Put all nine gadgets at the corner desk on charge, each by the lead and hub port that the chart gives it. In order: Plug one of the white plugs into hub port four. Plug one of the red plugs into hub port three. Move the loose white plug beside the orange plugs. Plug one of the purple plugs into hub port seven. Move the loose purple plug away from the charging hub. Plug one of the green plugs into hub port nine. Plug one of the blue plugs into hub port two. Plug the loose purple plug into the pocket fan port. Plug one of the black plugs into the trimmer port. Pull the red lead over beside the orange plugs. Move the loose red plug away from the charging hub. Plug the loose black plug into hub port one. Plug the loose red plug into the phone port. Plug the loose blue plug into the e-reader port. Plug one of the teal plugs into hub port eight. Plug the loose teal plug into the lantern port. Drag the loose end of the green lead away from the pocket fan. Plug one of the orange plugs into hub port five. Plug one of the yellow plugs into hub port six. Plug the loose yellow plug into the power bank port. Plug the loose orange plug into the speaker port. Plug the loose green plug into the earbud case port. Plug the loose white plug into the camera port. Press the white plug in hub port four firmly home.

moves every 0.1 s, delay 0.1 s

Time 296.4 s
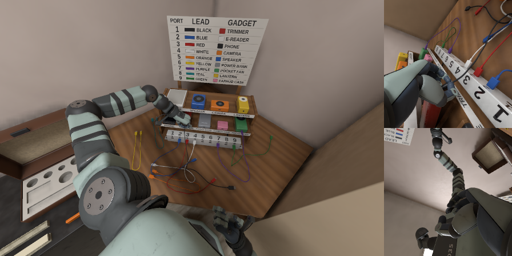C550 R528615264507401510413499548014t515521591i514558592m506536562r491534555e566642177 L490639369505598521403500524000t516467590i516454591m505462553r491464547e416573324 E540549

hold
L500499498
L500499498
L500499498
hold
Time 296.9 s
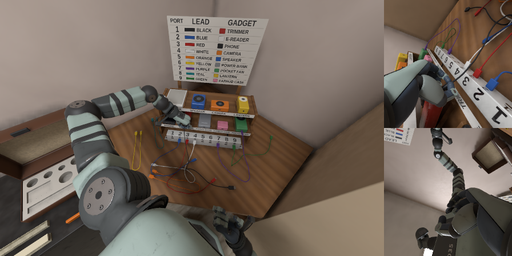C550 R528615264507401510413499548014t515521591i514558592m506536562r491534555e566642177 L490639368505598521403500524000t516467590i516455591m505462553r491464547e416573324 E540549

hold
hold
hold
L501499499
hold
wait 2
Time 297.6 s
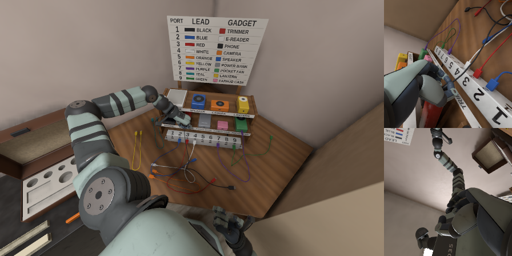C550 R528615264507401510413499548014t515521591i514558592m506536562r491534555e566642177 L490639368505598520403500524000t516467590i516455591m505462553r491464547e416573324 E540549

L500500499t500490494i502510494
L500500498t500492495i502508495
L500500498t499494497i501507497
L500500498t499495497i500506497
Lt499496498i499505497
L500500499
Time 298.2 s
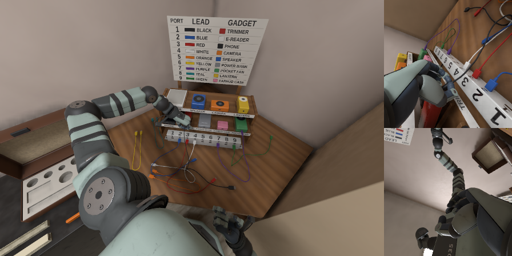C550 R528615264507401510413499548014t515521591i514558592m506536562r491534555e567642178 L490639368505598521403500524000t516467590i516454592m505462553r491464547e416574324 E540549

Li501504498r500500501
L500499498t500497498m500500501
Lm500500502r500501502
Li500503498
Lm500500502r500501502
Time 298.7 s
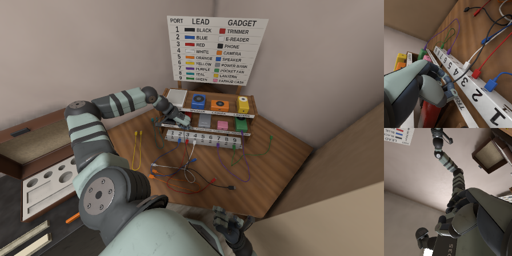C550 R528615264507401510413499548014t515521591i514558592m506536562r491534555e567642177 L490640368505598521403500524000t515468590i516454592m505462554r491464548e415574323 E540549

hold
Lt500497499
Lm500500501
Li501504498
L500500499t500496498
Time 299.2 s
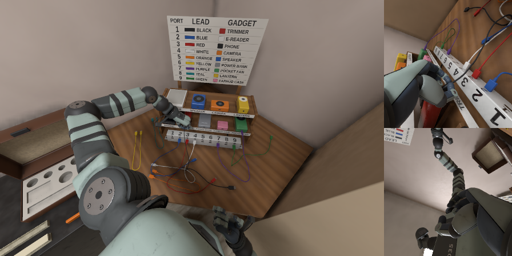C550 R528615264507401510413499548014t515521591i514558592m506536562r491534555e567642177 L490640368505598521403500524000t515468590i516454592m505463556r491465550e415574323 E540549

L500501499m500500499r500500499
L500502498
L501502498r500499499
L501502499m500500499
L500502499
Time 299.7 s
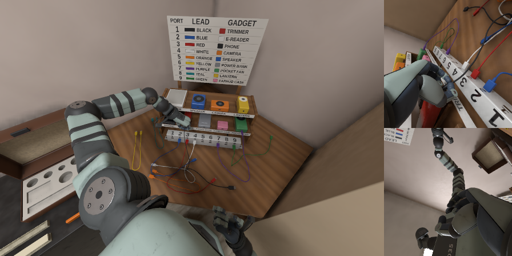C550 R528615264507401510413499548014t515521591i514558592m506536562r491534555e567642177 L490641367505598520403500524000t516468590i516454592m505463555r491465549e415574323 E540549

L500503499
L500502498
L500501499
L500500499
hold
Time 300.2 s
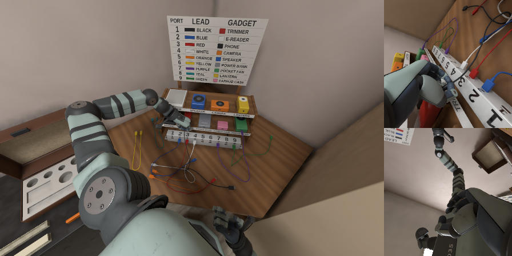C550 R528615264507401510413499548014t515521591i514558592m506536562r491534555e566642177 L490643367505598521403500524000t516468590i516454592m505463555r491464549e416574324 E540549

hold
L500500499
L500502499
L500503498
L500503498
L500503498
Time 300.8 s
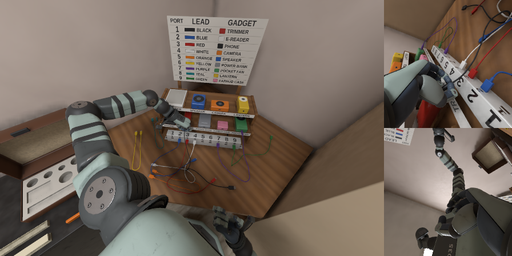C550 R528615264507401510413499548014t515521591i514558592m506536562r491534555e566642177 L490644367505598521403500524000t516468590i516454592m505463555r491464549e416574324 E540549

L500502499m500500501
L501501499
L501501499
hold
hold
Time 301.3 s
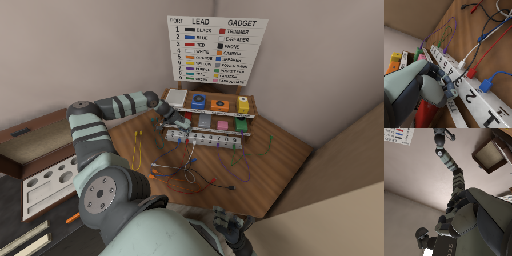C550 R528615264507401510413499548014t515521591i514558592m506536562r491534555e566642177 L490645367505598521403500524000t516468590i516454592m505463555r491464549e416574324 E540549

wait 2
Lt500497499i500503499r500501501
Li500502499m500500501
L500498498t500498499m500501502r500501502
L500497498r500501502
L500496498m500500502r500501502
